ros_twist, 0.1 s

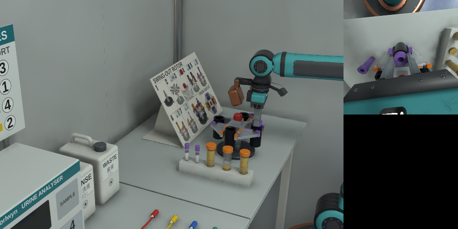R 373 72 984, 1 0 -100, -26 97 0, 34. Camera -252 1646 1730, 49 -77 -40, -84 -54 1

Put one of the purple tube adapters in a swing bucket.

twist: {linear: {x: 0.000, y: 0.000, z: 0.000}, angular: {x: 0.00, y: 0.00, z: 0.00}}
gripper: {position: 0.026}
